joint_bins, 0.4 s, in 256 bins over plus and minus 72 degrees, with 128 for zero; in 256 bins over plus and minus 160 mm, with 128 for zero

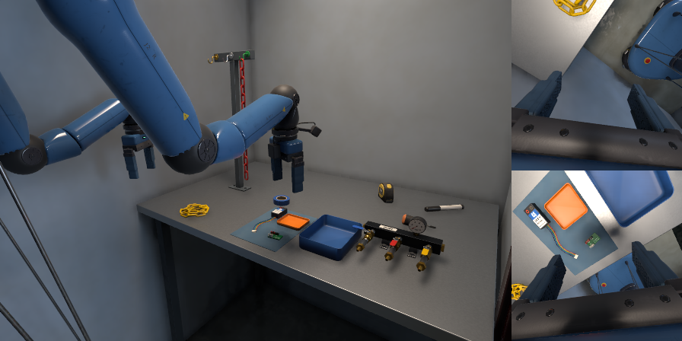R joints 5 24 83 0 -104 -154, 594 -261 181, 7 -1 -100, -52 -85 -3, 94. L joints 0 8 107 1 -113 113, 479 210 180, 3 -1 -100, -93 -37 -2, 94. Torso joints 793. Base. Camera -115 -621 457, 80 52 -29, 54 -84 -3

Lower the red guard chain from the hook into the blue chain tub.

128 129 126 128 129 128 255 128 129 127 128 128 128 255 128 128 128 128
